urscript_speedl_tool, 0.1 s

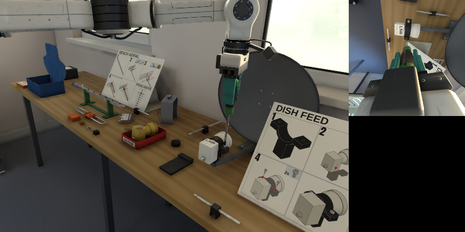R 159 228 667, 0 100 -1, 47 1 88, 33. Base. Camera 526, 1 39 92, 100 -2 0

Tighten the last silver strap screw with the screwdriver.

speedl(in_tool([0.003, 0.000, 0.006, 0.00, 0.01, 1.96]), a=5)
rq_move(255)
set_base([0.000, 0.000, 0.00])
